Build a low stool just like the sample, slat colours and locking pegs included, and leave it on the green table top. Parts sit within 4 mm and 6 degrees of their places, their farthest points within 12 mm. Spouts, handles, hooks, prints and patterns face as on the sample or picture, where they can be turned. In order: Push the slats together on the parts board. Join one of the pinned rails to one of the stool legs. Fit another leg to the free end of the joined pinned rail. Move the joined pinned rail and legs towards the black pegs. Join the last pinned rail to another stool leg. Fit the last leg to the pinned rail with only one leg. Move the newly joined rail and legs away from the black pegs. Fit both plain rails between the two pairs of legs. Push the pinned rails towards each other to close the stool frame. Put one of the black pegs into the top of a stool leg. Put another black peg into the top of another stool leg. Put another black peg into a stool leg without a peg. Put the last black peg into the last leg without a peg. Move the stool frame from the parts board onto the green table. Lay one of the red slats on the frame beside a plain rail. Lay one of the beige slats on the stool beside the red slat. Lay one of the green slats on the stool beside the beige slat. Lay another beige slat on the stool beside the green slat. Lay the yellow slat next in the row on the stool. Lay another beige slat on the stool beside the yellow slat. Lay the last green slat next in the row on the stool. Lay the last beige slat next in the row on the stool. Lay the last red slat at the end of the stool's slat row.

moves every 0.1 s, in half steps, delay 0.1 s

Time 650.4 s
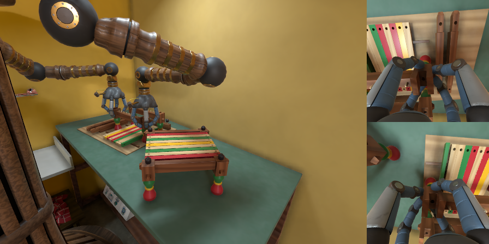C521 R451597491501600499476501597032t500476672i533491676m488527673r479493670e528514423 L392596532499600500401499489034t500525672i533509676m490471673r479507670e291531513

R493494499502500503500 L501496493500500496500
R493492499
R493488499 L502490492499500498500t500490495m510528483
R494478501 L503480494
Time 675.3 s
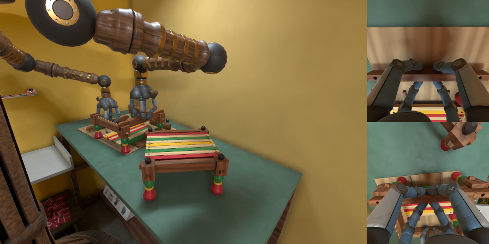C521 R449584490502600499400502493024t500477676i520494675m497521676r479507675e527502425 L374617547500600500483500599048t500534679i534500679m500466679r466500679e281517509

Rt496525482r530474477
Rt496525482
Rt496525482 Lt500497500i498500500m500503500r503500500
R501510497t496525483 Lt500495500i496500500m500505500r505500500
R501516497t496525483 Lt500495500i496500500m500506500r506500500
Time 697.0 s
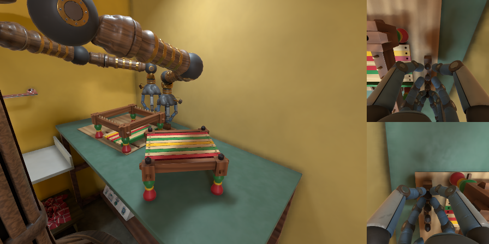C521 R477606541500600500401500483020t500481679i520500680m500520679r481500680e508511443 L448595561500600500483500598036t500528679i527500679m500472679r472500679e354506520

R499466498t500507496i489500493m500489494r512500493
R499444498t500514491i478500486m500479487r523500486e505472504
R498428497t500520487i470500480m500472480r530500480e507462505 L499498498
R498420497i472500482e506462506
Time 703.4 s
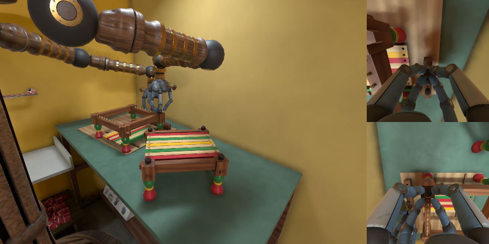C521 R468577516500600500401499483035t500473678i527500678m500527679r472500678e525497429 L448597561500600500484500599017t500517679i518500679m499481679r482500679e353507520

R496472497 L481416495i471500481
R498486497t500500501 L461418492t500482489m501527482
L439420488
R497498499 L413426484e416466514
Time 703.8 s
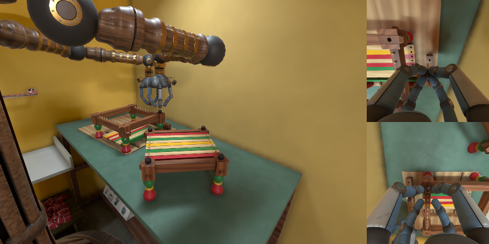C521 R468573516499600500401499483036t500472679i528500678m500528679r472500678e526496429 L442579560500600501483499599015t500517678i517500679m500482678r483500679e341498524

R497498499 L398434481498500501500e405470510
L398440481e408478503
L410452482e419480499
L440480487
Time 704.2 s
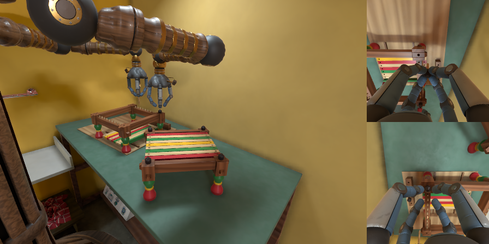C521 R468573516499600500401499483036t500472679i528500678m500528679r472500678e526496429 L421565556501600501483499599015t500517678i517500679m500482678r483500679e318491525

L471504493
L491510496
L499504498
hold
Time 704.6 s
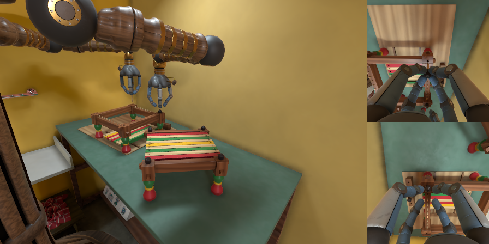C521 R468573516500600500401499483036t500472679i528500678m500528679r472500678e526496429 L415565555500600500484500599015t500517678i517500679m500482678r483500679e315492524

hold
hold
L499502498
L499506498
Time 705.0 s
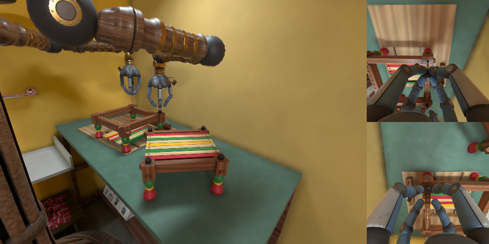C521 R468573516500600500401499483036t500472679i528500678m500528679r472500678e526496429 L415565555500600500483500599015t500517678i517500679m500482678r483500679e315492524

L499508498
L497506499
L496506497
L498508497
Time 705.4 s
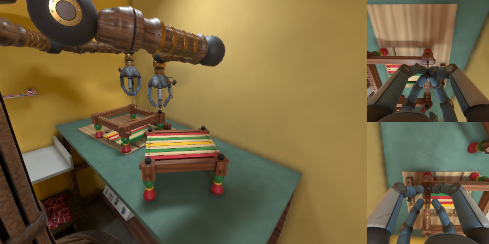C521 R468573516500600500401499483036t500472679i528500678m500528679r472500678e526496429 L415567556500600500484500599015t500517678i517500679m500482678r483500679e315493524

L499508498
L499508498
L501508497
L501508497
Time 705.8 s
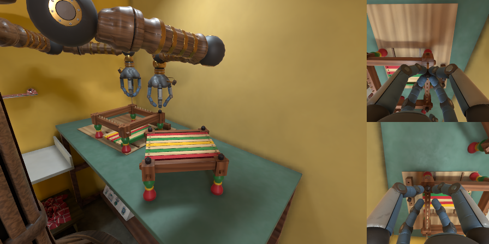C521 R468573516500600500401499483036t500472679i528500678m500528679r472500678e526496429 L414569556500600500484500599015t500517678i517500679m500482678r483500679e315495524

L499508498
L499510498
L499512498
hold
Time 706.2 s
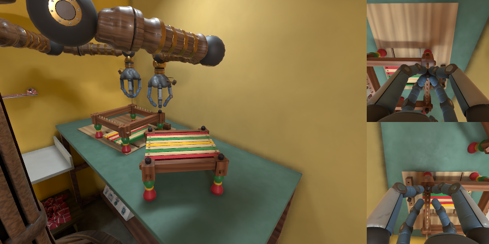C521 R468573516500600500401499483036t500472679i528500678m500528679r472500678e526496429 L415570556500600500484500599015t500517678i517500679m500482678r483500679e315496524

L498508497
hold
hold
hold
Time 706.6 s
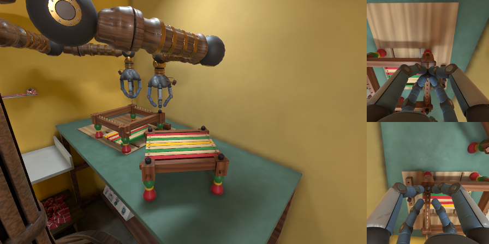C521 R468573516500600500401499483036t500472679i528500678m500528679r472500678e526496429 L414571556500600500484500599015t500517678i517500679m500482678r483500679e315496524

L501518497t500479487i467501477m501531479r533499477
L501528497t500478486i466501476m501533478r534499476
L499536498m501533477r535499475
L499540498
L499538498e508516498
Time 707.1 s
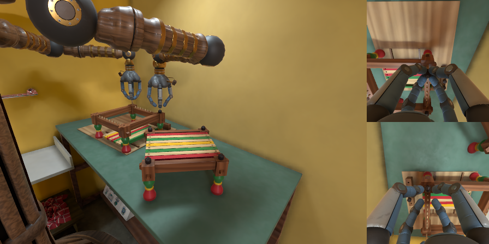C521 R468573516500600500401499483036t500472679i528500678m500528679r472500678e526496429 L415575556500600500484500599015t500517678i517500678m500482678r483500679e315499523

L498534497
L498532497
L499532498
L499530498
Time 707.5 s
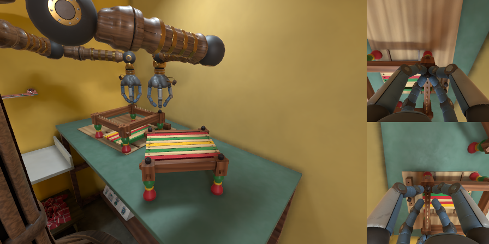C521 R468573516500600500401499483036t500472679i528500678m500528679r472500678e526496429 L415581556500600500484500599015t500517678i517500678m500482678r483500678e316501523

L499526498
L498520497
hold
hold
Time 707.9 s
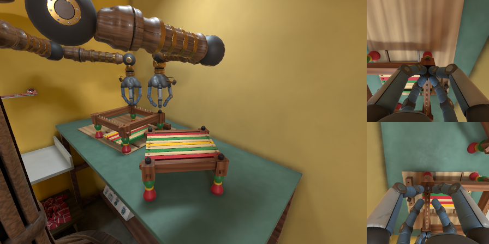C521 R468573516500600500401500483036t500472679i528500678m500528679r472500678e526496429 L415583556500600500483500599015t500516678i517500678m500482678r483500678e316502523

R500502512 L499510498t500488493i481500489m500518490r519500489
R498506524e484498520 L499504498t500501500i499500500m500501500r501500500
R499512547e470498537 L499502498i501500500m500499500r499500500
R500518569 L498500497t500501500i501500500m500499500r499500500
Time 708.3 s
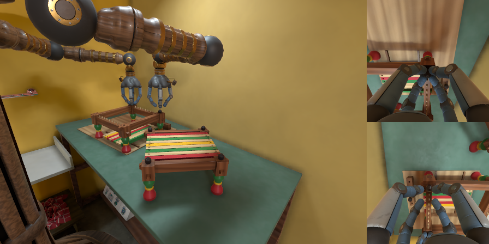C521 R468574520499600499401499483036t500472679i528500678m500528679r472500678e522496433 L415582556500600500484500599018t500518678i519500679m500481679r482500679e316502523

R499526588502500499500 L498490497t500502499i501500499m500499499r498500499
R498530595 L502474499t500502499i502500499m500498499r498500499
R498538583e428516561 L517460509t500508500i508500499m500492499r492500499e524476507
R499548564 L533460523i508500500m500493500r492500500e548476508
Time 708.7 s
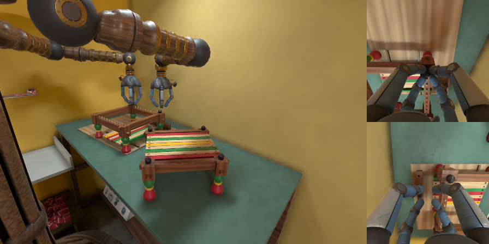C521 R468581540499600499401499483036t500472679i528500678m500528679r472500678e508499447 L415579556500600500484500599022t500520677i521500678m500479678r480500678e317499524

R502556536503500498500 L554484536m500495501r494500501e574494505
R501558511 L565512542t500502501i502500501e591506502
R503546501 L555518533e577506498
R501530497 L534510520502498499500
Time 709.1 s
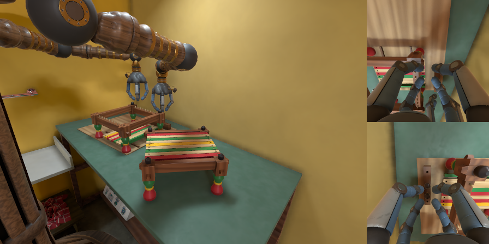C521 R468593547500600499401500483036t500472679i528500678m500528679r472500678e502504450 L427578565500600499484501599036t500527679i528500679m500472678r472500679e332498524

R499512498 L513504507
hold
hold
hold
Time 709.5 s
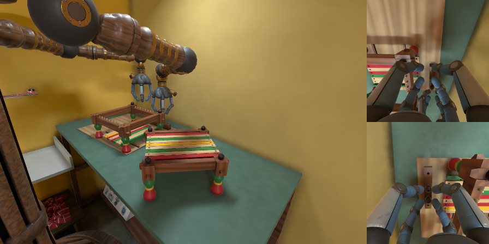C521 R468596547500600500401500483036t500472679i528500678m500528679r472500678e502505450 L430579567500600499483501598036t500528679i528500679m500472678r472500679e334498524

hold
hold
L501498497
R503498496 L503498496
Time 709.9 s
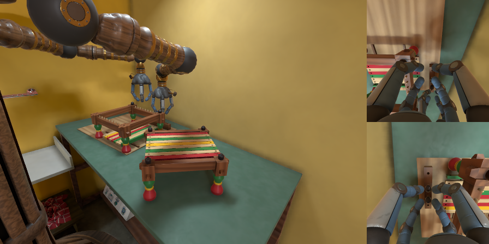C521 R468596548500600500401500483036t500472679i528500678m500528679r472500678e502505450 L430579567500600500483500598036t500528679i528500679m500472678r472500679e334498524

hold
hold
hold
R498510497
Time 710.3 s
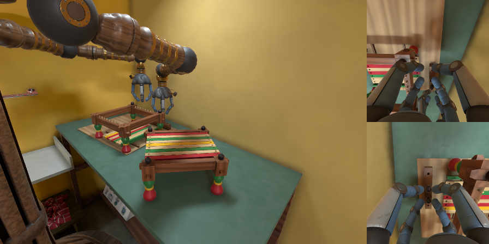C521 R468596547500600500401500483036t500472679i528500678m500528679r472500678e502505450 L430579567500600500483500598036t500528679i528500679m500472678r472500679e335498524

R498524497
R498534497
R499534498
R499528498
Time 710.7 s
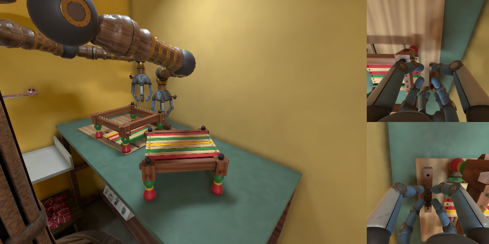C521 R468603547500600500401500483036t500472679i528500678m500528679r472500678e500509450 L430579567500600500483500598036t500528679i528500679m500472678r472500679e335498524

R501522497
R500512496
hold
hold
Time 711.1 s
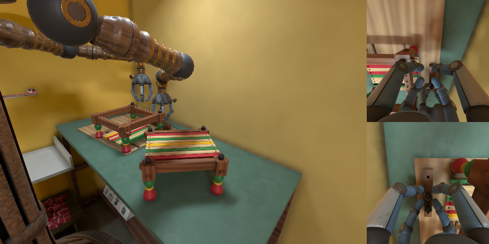C521 R468606547500600500401500483036t500472679i528500678m500528679r472500678e499511450 L430579567500600500483500598036t500528679i528500679m500472678r472500679e335498524

hold
hold
L499498498
R499496498
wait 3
Rt500506500i496500501m500495500r504500501
hold
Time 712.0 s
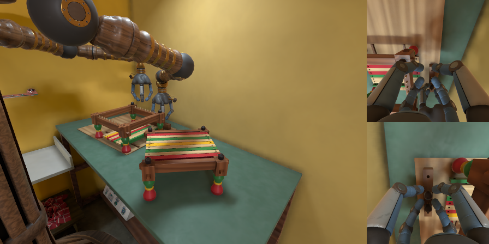C521 R468606547500600500401500483035t500473679i528500679m500527679r472500679e499511450 L430579567500600500483500598036t500528679i528500679m500472678r472500679e334498524

Rt500506500i495500500m500495500r505500500
Rt500506500i494500500m500494500r506500500
Rt500506500i494500500m500495500r506500500
Rt500506500i494500500m500494500r506500500
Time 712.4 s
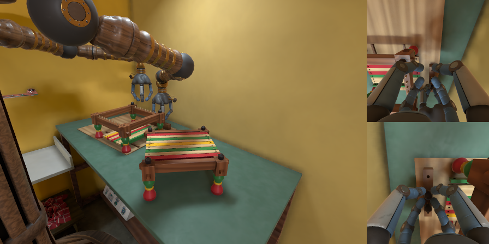C521 R468606547500600500401500483020t500481679i522500680m500521679r478500680e499511450 L430579567500600500483500598036t500528679i528500679m500472678r472500679e334498524

Rt500501499i493500499m500499499r507500499
Rt500502499i498500499m500497499r503500499
Rt500510495i488500493m500486493r513500493
Rt500518491i478500486m500475486r523500486
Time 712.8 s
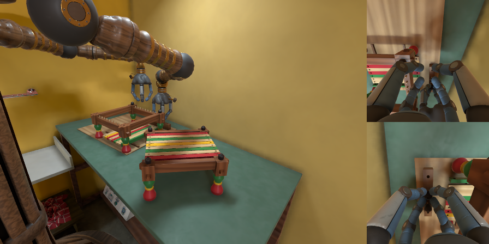C521 R468606547500600500401500483018t500482680i519500680m500520680r481500680e499511450 L430579567500600500483500598036t500528679i528500679m500472678r472500679e335498524

Rt500522486i470500480m500469479r530500479
Rt500521487m500469480r529499480
hold
Rr528499481
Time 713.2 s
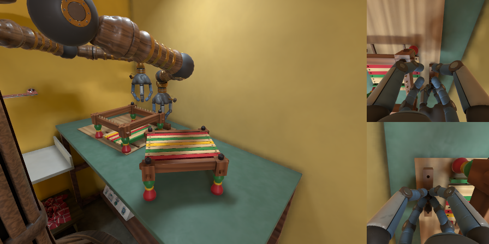C521 R468606547500600500401500483015t500485679i517500679m500519679r483501679e499511450 L430579567500600500483500598036t500528679i528500679m500472678r472500679e334498524

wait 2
R501490497
R501478497
R500460496e503478505
R500440496e506470506
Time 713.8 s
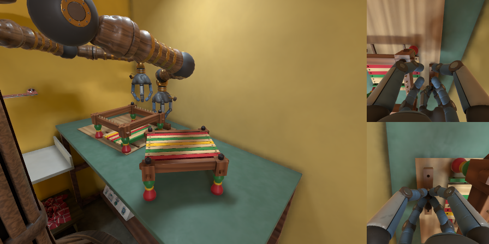C521 R468601547500600500401500483015t500485679i517500679m500519679r483501679e501508450 L430579567500600500483500598036t500528679i528500679m500472678r472500679e334499524

R499428498e504466507
R499426498e503468505
R498426497e503466505
R498426492e505464504
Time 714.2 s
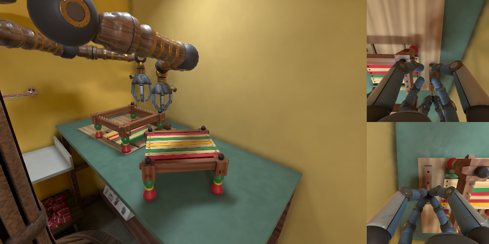C521 R468585547500600500401500483015t500485679i517500679m500519679r483501679e504500449 L430579567500600500483500598036t500528679i528500679m500472678r472500679e334498524

R494422485e509464500
R489422472e515466494
R480426456e523468485 L504500495
R471436436 L513506490
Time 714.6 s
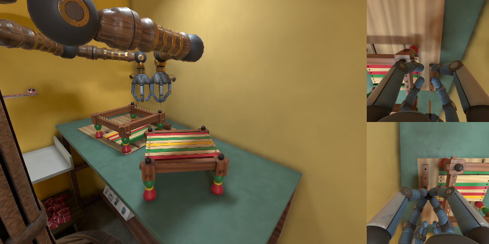C521 R465569541501600501401501483015t500485679i517500679m500519679r483501679e510491446 L430579567500600500483500598036t500528679i528500679m500472678r472500679e335499524

R463454417 L529516482
R457472403e536494466 L548526475
R452488394e535498464 L565538468
R450496390e530506467 L577546462
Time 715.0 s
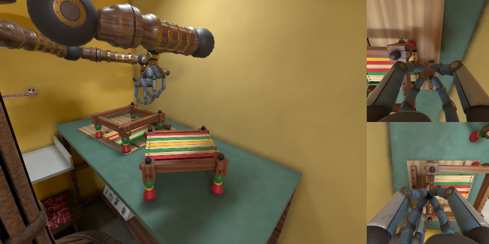C521 R456561521501600501401501483015t500485679i517500679m500519679r483501679e519488438 L441585562500600499483501598036t500528679i528500679m500472678r472500679e344502522

R449500389e526510469 L579546461
R448502387e523514471 L570540466
R448502387e517514477 L552530474
R447500388e514510481 L533520481502502499500
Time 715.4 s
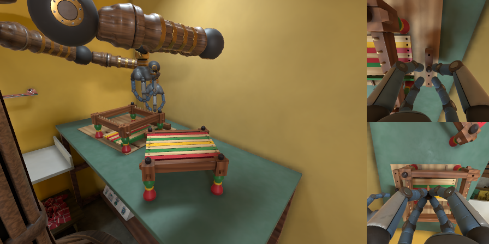C521 R445562497501600501401501483015t500485679i517500679m500519679r483501679e525490430 L456595555500600499483501598036t500528679i528500679m500472678r472500679e359507518

R445500389e510512485 L515508489
R445500389m499469480e506514490 L504500495
R448502394e502514495 L499498498
R454502404e497510502
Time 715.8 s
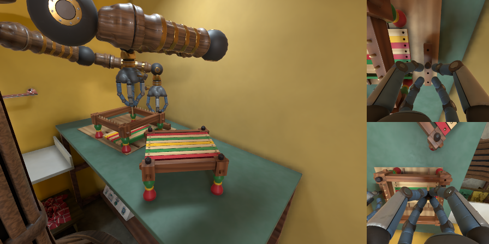C521 R434562473501600501401501483015t500485679i517500679m500519679r483501679e527491428 L458596554500600500483500599036t500528679i528500679m500472678r472500679e362507517

R465508428
R479518462
R489518485
hold
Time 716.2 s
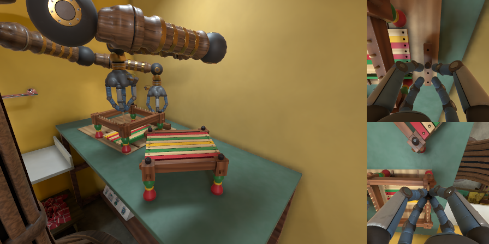C521 R429564463500600500401500483015t500485679i517501679m500519679r483501679e526494428 L459596554500600500483500599036t500528679i528500679m500472678r472500679e362507517

hold
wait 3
R497500499
L497498499
R496500497
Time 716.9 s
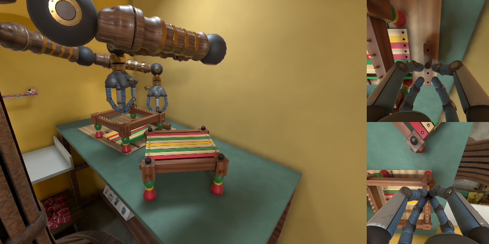C521 R429565463500600500401500483015t500485679i517500679m500519679r483501679e526494428 L458596554500600500483500599036t500528679i528500679m500472678r472500679e362507517

hold
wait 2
R497500499 L496500497
R499504498 L497504499
R499508498 L496506500
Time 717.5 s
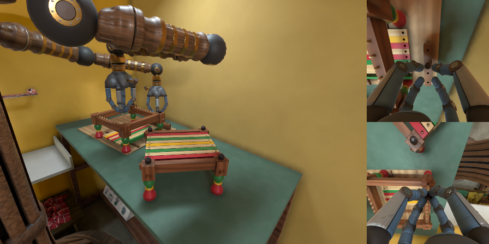C521 R429565463500600500401500483015t500485679i517501679m500519679r483501679e526495428 L458596554500600500483500599036t500528679i528500679m500472678r472500679e362508517

R499508498 L496506500
R499508498i472501482m498469480r528498482 L496506500
R498510497 L497508499
R498510497 L497508499
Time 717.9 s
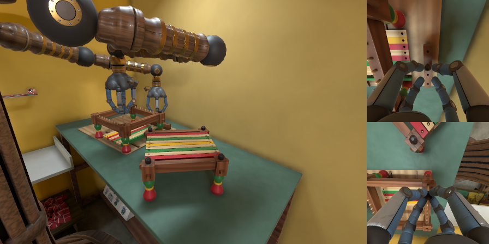C521 R429567463500600500401500483015t500485679i517501679m500519679r483500679e526496428 L458598554500600500484500599036t500528679i528500679m500472678r472500679e362509517

R499510498 L497508499500498500500
R499508498 L496506497
R497510499 L496506497
R497510499 L497508499
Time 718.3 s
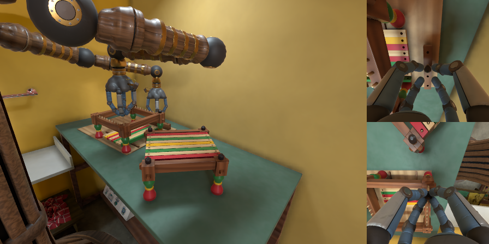C521 R429569463500600500401500483015t500485679i517501679m500519679r483500679e526498428 L458600554500600500483500598036t500528679i528500679m500472678r472500679e362510516

R499510498 L497508499
R499508498 L497506499
L497506499
L499506498
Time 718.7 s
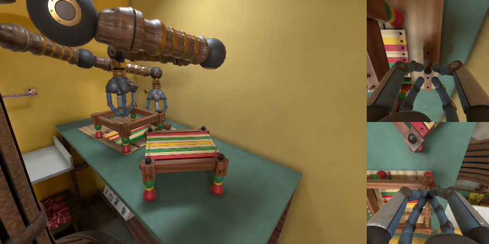C521 R429571463500600500401500483015t500485679i517501679m500519679r483500679e526498427 L457602555500600500483500598036t500528679i528500679m500472678r472500679e362511516

L499508498
L497508499
L497506499
L499506498
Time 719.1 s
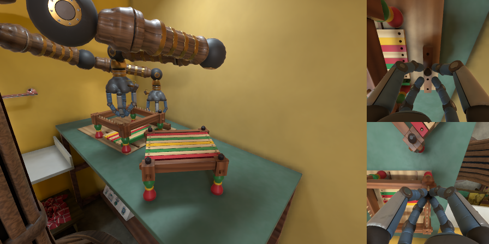C521 R429571463500600500401500483015t500485679i517501679m500519679r483500679e526498428 L457604555500600500483500598036t500528679i528500679m500472678r472500679e363512516

L498508497e511500496
L496506497
L497500499
hold
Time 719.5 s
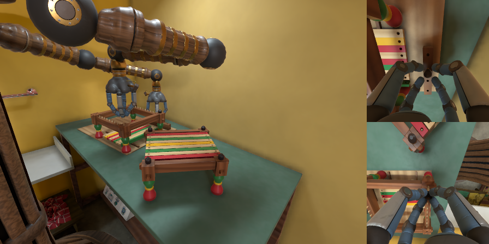C521 R429571463500600500401500483015t500485679i517501679m500519679r483500679e526498427 L457606555500600500483500598036t500528679i528500679m500472678r472500679e363512515

hold
R499516498t500523485i467500477m499464474r533499477 Lt500495500i495500500m500504500r505500500
R499526498t500524484i466500476m499463473r534499476
R499532498 Lt500495500i495500500m500504500r505500500
R498536497 Lt500495500i494500500m500505500r506500500
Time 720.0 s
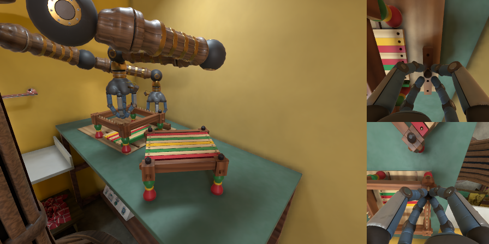C521 R429574463500600500401500483014t500485679i517501679m500519679r483500679e526500427 L457606555500600500483500598028t500523679i524500679m500475679r476500679e363512515

R498534497 Lt500495500i495500500r505500500
R499530498 Lt500495500i494500500m500505500r506500500
R499528498 Lt500495500i494500500m500505500r506500500
R499528498 Lt500496497i493500496m500506497r507500496
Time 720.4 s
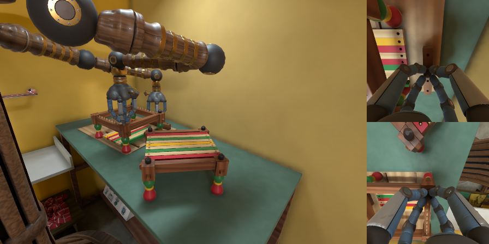C521 R429580463500600500401500483014t500485679i517501679m500519679r483500679e526504426 L457606555500600500483500598019t500518680i519500680m500479679r481500680e363512515

R497526499 Lt500487492i480500487m500519488r520500487
R497522499 Lt500479486i468500477m500531479r532500477
R499520498t500525483i466499475m500464475r535500475 Lt500477485i465500475m500533477r535500475
hold
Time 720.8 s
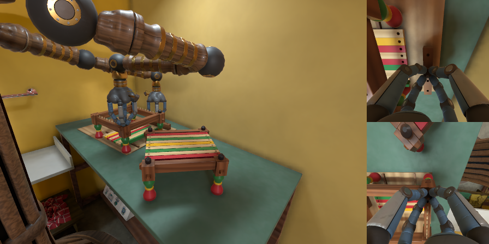C521 R429582463500600500401500483014t500485679i517501678m500519679r483500679e526505426 L457606555500600500483500598015t500516678i517500679m500481678r483500679e363512515

hold
hold
R499510498t500519489i473500483m500472483r527500483e499496503 L499484498i467499477m500532478r533500477
R499502498500498500500t500507496i490500495m500490495r510500495e499492503 L499466498t500480487i469499478m500530480r532500478
Rt500499500i501500500m499500500r499500500 L497446499i470499479m500529480r531500479
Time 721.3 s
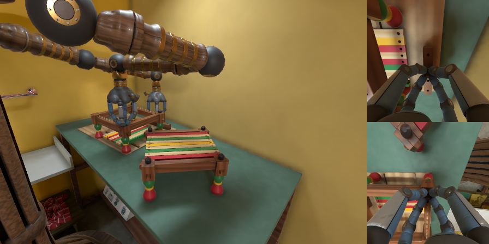C521 R429582463500600500402500483015t500485679i517501678m500519679r483501679e526504426 L458604554500600500483500599015t500516678i517500678m500481678r483500679e362510516

R498502497t500499500m500501500 L497430499t500481488i470500480m500528481r530500480
Rt500498499i501500499m500501499r499500499 L498424497i471500480r529500480
Rt500498499i502500499m500501499r499500499 L498424497t500482489i471499481m500527482e500460509
R497492499t500494500i505500500m500505500r495500500 L495424496
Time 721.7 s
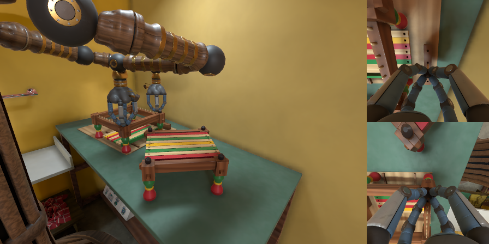C521 R429582463500600500402500482020t500482678i519501678m500521679r480500679e526504426 L457589555500600500483500598015t500516678i517500678m500481678r483500678e359503519

R497478499t500490501i510499501m500509500r491500500 L490420494
R497466499t500492500i507499501m500507500 L478420485
R496462497t500496500m500503500r496500500 L463422475i472499481m500527483r528500481e462464514
R496466497 L443434463e438468516
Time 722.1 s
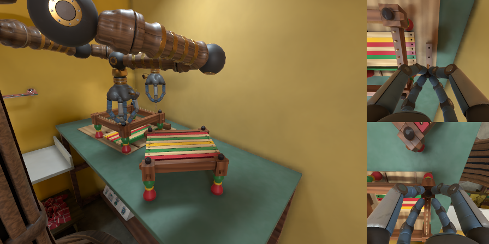C521 R429577463500600500402500482037t500473679i527500679m500529679r472500679e526501427 L454572552500600500483500598015t500516678i517500678m500481678r483500678e352494522

R499474498m500499500 L426448454
R499486498 L410468445
L400484436e403506506
R497500499 L396496432e400504501
